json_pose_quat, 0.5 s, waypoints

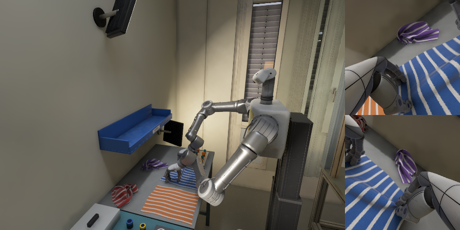R 582 -122 37, 4 0 -100, 100 0 4, 0, tips 16 38 134, 23 52 135, 7 53 135, -11 52 131. L 594 61 18, 0 0 -100, -100 0 0, 45, tips 14 -20 134, 25 -81 136, 6 -81 135, -11 -81 131. Base. Camera 216 1178 831, 31 -91 -28, -95 -32 -1
{"right": {"position": [0.582, -0.122, 0.037], "rotation": [0.012, 0.707, 0.707, 0.013], "gripper": 0.000, "thumb": [0.016, 0.038, 0.134], "index": [0.023, 0.052, 0.135], "middle": [0.007, 0.053, 0.135], "ring": [-0.011, 0.052, 0.131]}, "left": {"position": [0.594, 0.061, 0.018], "rotation": [0.001, -0.707, 0.707, -0.001], "gripper": 0.045, "thumb": [0.014, -0.020, 0.134], "index": [0.025, -0.081, 0.136], "middle": [0.006, -0.081, 0.135], "ring": [-0.011, -0.081, 0.131]}, "base": [0.000, 0.000, 0.000]}

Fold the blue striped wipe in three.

{"right": {"position": [0.583, -0.122, 0.037], "thumb": [0.018, 0.060, 0.125], "index": [0.021, 0.039, 0.130], "middle": [0.006, 0.049, 0.132]}, "left": {"position": [0.594, 0.062, 0.013], "thumb": [0.013, -0.020, 0.134], "ring": [-0.011, -0.082, 0.131]}}
